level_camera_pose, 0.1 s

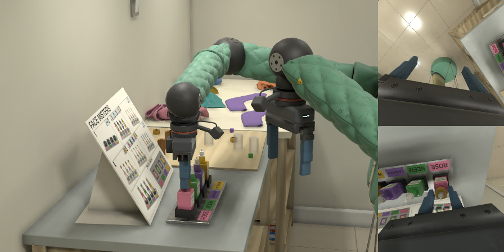R -17 542 1494, 0 100 0, -11 1 -99, 34. L 198 407 1234, 0 100 0, -41 0 91, 110. Camera 642, 0 26 97, 100 1 0
R496636623500600500489501401034 L550602559500600500459500591110

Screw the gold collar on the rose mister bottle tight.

R496636623500600501493501400034
